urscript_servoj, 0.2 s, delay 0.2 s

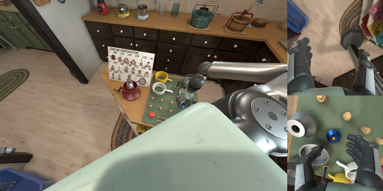R joints 99 97 -128 120 -65 -15 27, 286 -482 88, 0 0 -100, 13 99 0, 63, tips 0 -41 145, 23 39 147, 0 40 147, -23 39 147. L joints 5 139 -14 130 -50 31 -136, 347 437 365, 0 0 -100, 0 -100 0, 126, tips 0 76 145, 23 -74 147, 0 -74 147, -23 -74 147. Torso joints 828. Base. Head -29 57. Camera 112 -35 741, 47 -26 -84, -48 -88 0
servoj([1.7197, 1.6987, -2.2287, 2.0864, -1.1288, -0.2629, 0.4701]) # right
rq_move(128) # right
set_thumb([0.000, -0.041, 0.145]) # right
set_index([0.023, 0.039, 0.147]) # right
set_middle([0.000, 0.040, 0.147]) # right
set_ring([-0.023, 0.039, 0.147]) # right
servoj([0.0832, 2.4209, -0.2419, 2.2751, -0.8804, 0.5497, -2.3822]) # left
rq_move(0) # left
set_thumb([0.000, 0.076, 0.145]) # left
set_index([0.023, -0.074, 0.147]) # left
set_middle([0.000, -0.074, 0.147]) # left
set_ring([-0.023, -0.074, 0.147]) # left
set_torso([0.828])
set_base([0.000, 0.000, 0.0000])
set_head([-0.4998, 1.0007])

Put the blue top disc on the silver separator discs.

servoj([1.5908, 1.7014, -2.1458, 2.0684, -1.0748, -0.2554, 0.4421]) # right
rq_move(127) # right
servoj([0.0859, 2.4230, -0.2412, 2.2752, -0.8815, 0.5526, -2.3824]) # left
set_torso([0.827])
set_base([0.000, 0.000, 0.0001])
